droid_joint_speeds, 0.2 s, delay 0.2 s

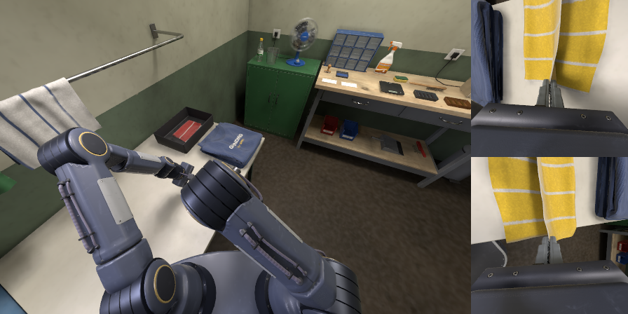R joints -66 70 -37 114 3 -4 -23, 439 18 877, 49 0 -87, 81 -38 46, 2. L joints 18 47 3 101 21 16 -157, 531 211 877, 31 -37 -87, -80 39 -45, 2. Torso joints 592. Base. Head 0 49. Camera 51 2 1603, 66 0 -75, 0 -100 0

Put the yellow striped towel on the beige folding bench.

[-0.14, 0.23, 0.06, 0.03, 0.15, -0.16, 0.12, 0.97, 0.40, 0.12, 0.31, 0.12, -0.69, -0.23, 0.39, 0.97, 0.000, 0.000, 0.000, 0.00, 0.00, 0.00]
